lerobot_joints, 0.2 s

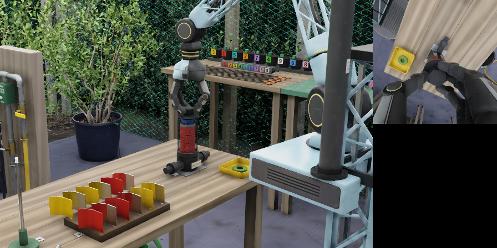R joints 24 26 31 110 -17 49 -19, 660 13 239, 0 1 -100, 82 57 1, 38, tips 0 -26 175, 30 15 175, 0 36 179, -30 13 175. Torso joints 513. Camera -771 1302 745, 72 -64 -28, -66 -75 0
{"j1.pos": 24.2, "j2.pos": 25.5, "j3.pos": 31.4, "j4.pos": 110.3, "j5.pos": -16.6, "j6.pos": 48.5, "j7.pos": -18.7, "grip.pos": 25, "thumb_x.pos": 0.0, "thumb_y.pos": -26.2, "thumb_z.pos": 175.3, "index_x.pos": 30.3, "index_y.pos": 14.9, "index_z.pos": 175.3, "middle_x.pos": 0.0, "middle_y.pos": 35.5, "middle_z.pos": 179.1, "ring_x.pos": -30.3, "ring_y.pos": 13.4, "ring_z.pos": 174.9, "t1.pos": 513.4}

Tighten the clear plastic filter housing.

{"j1.pos": 19.8, "j2.pos": 24.6, "j3.pos": 26.4, "j4.pos": 110.1, "j5.pos": -14.3, "j6.pos": 48.9, "j7.pos": 3.2, "grip.pos": 15, "thumb_x.pos": 0.0, "thumb_y.pos": -4.2, "thumb_z.pos": 166.7, "index_x.pos": 30.3, "index_y.pos": 11.0, "index_z.pos": 174.3, "middle_x.pos": 0.0, "middle_y.pos": 6.6, "middle_z.pos": 171.6, "ring_x.pos": -30.3, "ring_y.pos": 12.2, "ring_z.pos": 174.5, "t1.pos": 511.8}
